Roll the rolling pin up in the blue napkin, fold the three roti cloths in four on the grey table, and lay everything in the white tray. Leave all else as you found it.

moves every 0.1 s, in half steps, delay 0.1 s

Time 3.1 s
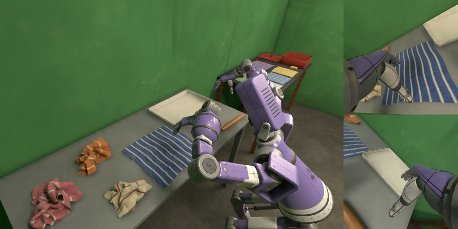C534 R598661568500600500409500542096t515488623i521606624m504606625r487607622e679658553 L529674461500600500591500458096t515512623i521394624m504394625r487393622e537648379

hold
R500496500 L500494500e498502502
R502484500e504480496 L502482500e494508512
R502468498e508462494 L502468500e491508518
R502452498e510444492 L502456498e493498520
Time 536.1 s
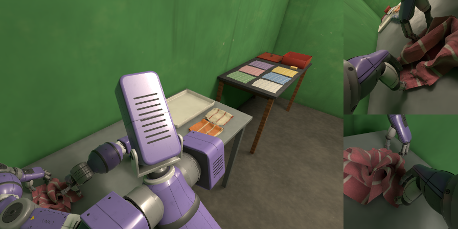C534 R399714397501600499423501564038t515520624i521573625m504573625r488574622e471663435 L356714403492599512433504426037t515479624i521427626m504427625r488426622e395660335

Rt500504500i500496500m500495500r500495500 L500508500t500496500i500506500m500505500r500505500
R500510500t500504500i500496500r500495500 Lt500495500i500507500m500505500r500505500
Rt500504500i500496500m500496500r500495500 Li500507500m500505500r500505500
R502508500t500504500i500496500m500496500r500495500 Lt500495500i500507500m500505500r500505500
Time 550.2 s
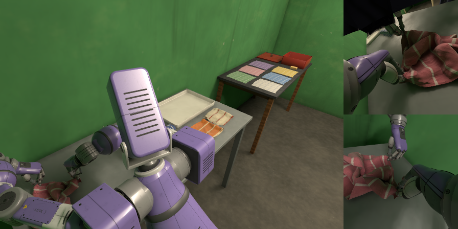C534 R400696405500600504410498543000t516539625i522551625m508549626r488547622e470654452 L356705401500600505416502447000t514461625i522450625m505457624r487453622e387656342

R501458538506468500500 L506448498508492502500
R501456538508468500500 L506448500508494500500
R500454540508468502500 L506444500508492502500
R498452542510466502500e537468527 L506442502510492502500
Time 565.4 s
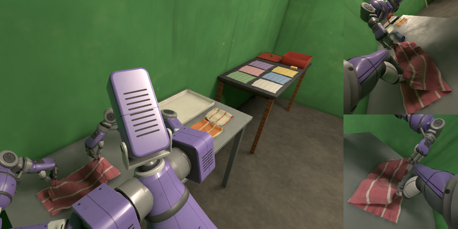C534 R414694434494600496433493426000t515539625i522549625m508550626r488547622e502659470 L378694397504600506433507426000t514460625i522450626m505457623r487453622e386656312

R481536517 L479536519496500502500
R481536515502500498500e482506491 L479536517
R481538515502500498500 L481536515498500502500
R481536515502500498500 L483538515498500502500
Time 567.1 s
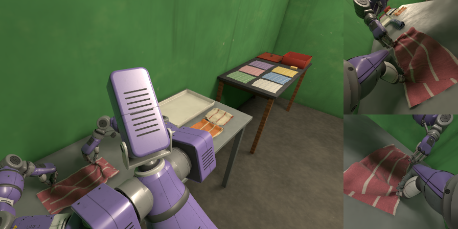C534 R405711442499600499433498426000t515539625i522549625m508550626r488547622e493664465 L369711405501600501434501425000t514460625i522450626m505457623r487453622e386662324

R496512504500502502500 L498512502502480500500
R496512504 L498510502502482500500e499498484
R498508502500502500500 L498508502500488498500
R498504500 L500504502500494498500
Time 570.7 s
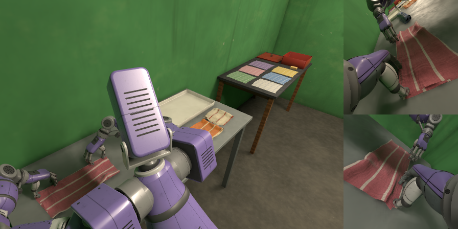C534 R408714447497600498431497427047t515513624i521576625m504575625r488577621e497666466 L365714399502600502447503415059t515495623i521420625m504422625r487420622e386663317

Rt500500501 Lt500500501i500498500m500496500r500498500
Rt500501501 Lt500501501
Rt500502500 Lt500495500i500503501m500502501r500499500
Rt500503500 Lt501480497i500514498m500510499r500508500
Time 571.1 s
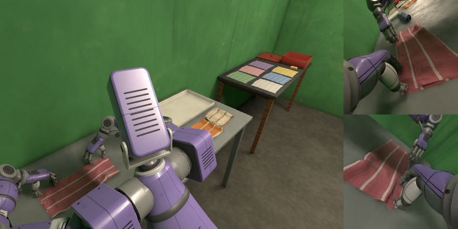C534 R408714447497600498431497427046t515514625i521576625m504576625r488577621e497666466 L365714399502600502447503415049t515485624i521421625m504421625r487420622e386663317

Lr500511500
R500502500t500503500 Lt501489498i500508499m500507499r500511500
Rt500504500 Lt500499500m500504500r500509500
Rt500504500 Lt500504501i500500501
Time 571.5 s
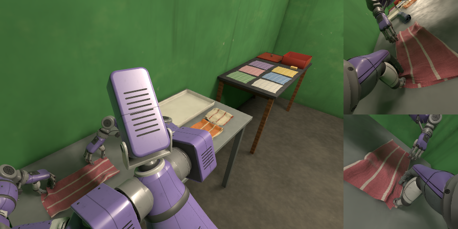C534 R408714447498600498431497427045t515515625i521576625m504576625r488577621e497666466 L365714399502600502447503415017t516467622i521436624m504432624r487432622e387663317

Lt500505502m500502501r500505499
Rt500503500
Lt500504501i500500501r500503500
Lm500502500r500502500
Lr500502500
hold
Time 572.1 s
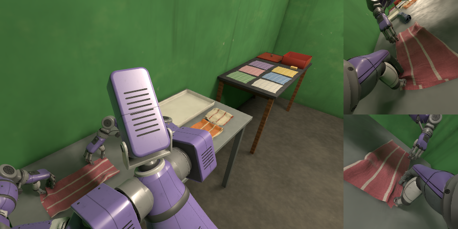C534 R408714447498600498431497427042t515518625i521576625m504576625r488577621e497666466 L365714399502600503447503415021t516472623i521436625m504435625r487440622e387663317

Lr500501500
hold
Rt501501499 Lt500502501
hold
Lt500503501i500498500m500498500r500496500
L498504500t499504500i500495500m500495500r500491500
Li500494500m500494500r500490500
Rt500499501 L500504500t499505500
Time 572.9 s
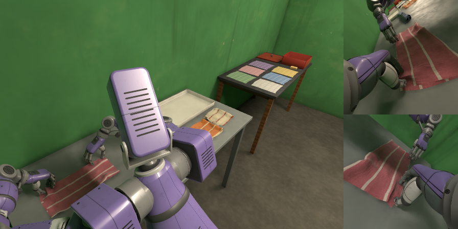C534 R408714447497600498431497427042t515519624i521576625m504576625r488577621e497666466 L365714399502600503447503415025t515473624i521433625m504433625r487435621e387663317

Lt500505501r500496500
Rt500499501 Lt500507501i500497500m500497500r500496500
Rt500499500 Lt500508501
Rt500498500i500501500m500501500 Lt500510501i500496500m500496500r500495500
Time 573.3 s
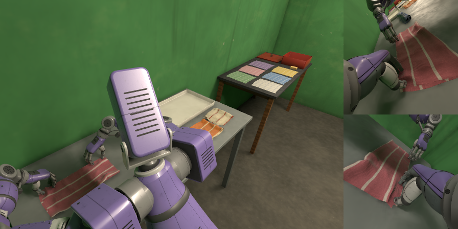C534 R408714447497600498431497427042t515519624i521576625m504576625r488577621e497666466 L365714399502600503447503415031t515475624i521430625m504429625r487429622e387663317

Lt500510501i500497500
Rt500497500
Lt501507501
Rt500497500r500501500 Lt501508500i500497500m500497500r500498500
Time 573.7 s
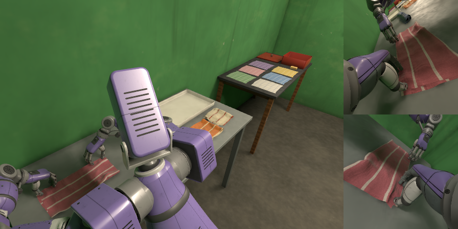C534 R408714447497600498431497427044t515518624i521577625m504577625r488577621e497666466 L365714399501600503447503415042t514482624i521426625m504426625r487424622e386663317

L498506498
Lt501506500
hold
Rt501498500i500501500m500501500 Lt501505500i500497500m500497500r500497500
hold
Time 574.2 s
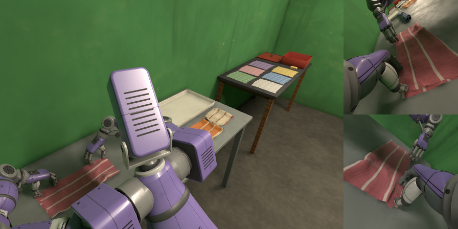C534 R408714447497600498431497427045t515516624i521577625m504577625r488577621e497666466 L365714399501600502447503415050t515487624i521423625m504423625r487423622e386663317

Rt501497501r500501500 Lt501507500i500495500m500495500r500495500
Li500497500m500497500
hold
Rt500498500
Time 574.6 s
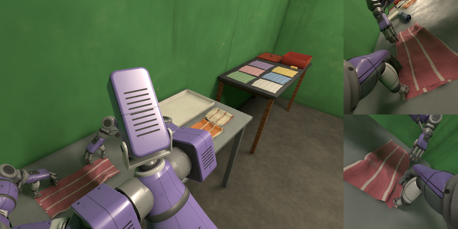C534 R408714447497600498431497427047t515516625i521577625m504578626r488578621e497666466 L365714399501600502447503415058t515491624i521418625m504418625r487417622e386663317

R500500500 L500502498500500500500t501504500i500499500m500499500
R500494500500500498500 L500494498
R498484500502498498500t500497500i500502500m500502500r500502500 L500484498498502500500t501502500
R496472498502498498500t500499500 L500470498496504502500t500499500
R494466496502498498500t500497500i500504500m500504500r500504500 L506464496496506502500t499499500i500497500m500497500r500496500
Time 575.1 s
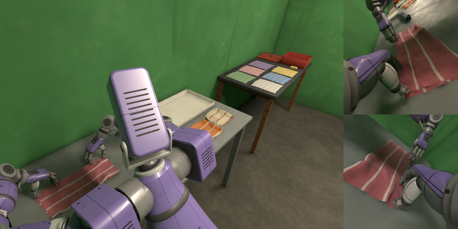C534 R408712447498600499432498427049t515514625i521578625m504578626r488579621e496666466 L365713399501600502446502416062t516494624i521417625m504417625r487417622e386662317

R492464494502496498500t500498500 L516464491498508502500
R486464487t500496500i500505500m500504500r500504500 L533466481500510500500t499501500i500496500m500496500r500496500
R483468481500496498500m500503500r500503500 L555468470500510500500t500501500
R477470475500496500500t500496500i500504500m500504500r500504500 L576470463500510500500t500502500i500497500m500497500r500497500
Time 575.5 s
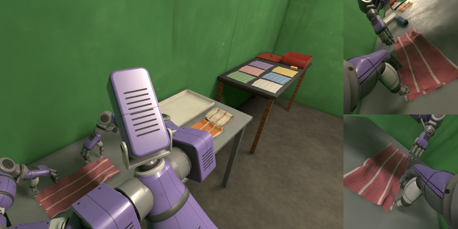C534 R407705446499600500433500425056t515511625i521582625m504582625r488583621e494662466 L368706397500600500442500419064t515493624i521414625m504414625r487413622e386659315

R473474471500496500500t500497500i500503500m500504500r500504500 L590474461500510500500e508486438
R469482467t500496500i500504500m500504500r500504500 L589482469500508498500t500503500i500497500m500497500r501497500e508486450
R467490465t500496500i500504500m500504500r500504500 L579490483500506498500t500502500
R465498463t500495500i500504500m500504500r500504500 L574498501t500503500i500497500m500497500r500497500
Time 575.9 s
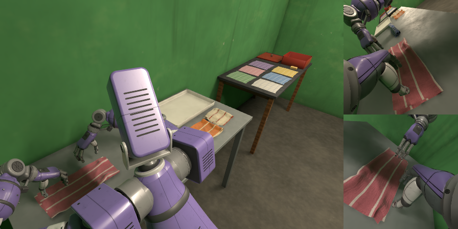C534 R402700441500600500435500424063t515508625i521586625m504586625r488587621e487660464 L383701390499600500437499422068t515495624i521412625m504412625r487411622e388657303

R464504459i500504500m500504500r500504500 L575506519
R460510452t500495500i500504500m500505500r500504500e461496474 L579512535t500504500i500497500m500496500r500496500
R458514452r500503500 L576514543
R462516456i499502500r500502500 L566516543i500498500
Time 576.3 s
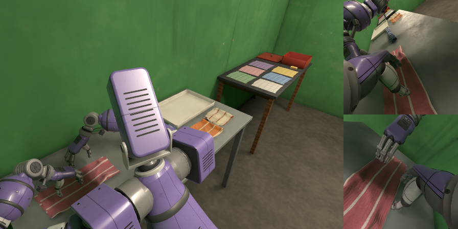C534 R394701431500600500435500424075t515502625i522592626m504592626r487592621e480659459 L400701393499600500436499423075t515498624i521408625m504408625r487407622e388658303

R473520469 L547520534
R481524477i500501500r500501500 L529524525
R487528483 L517528517
R490532490 L510532510
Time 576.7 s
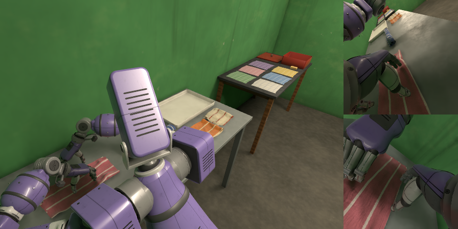C534 R388704424500600500435500424080t515499625i521594626m504594625r487594622e474661454 L411705400500600500436500424080t515500624i521406625m504406625r488405622e387661311

R494534492 L506534508
R498532496 L504532506e500506504
R500524498 L502522504e500502504
R500516498 L500514502
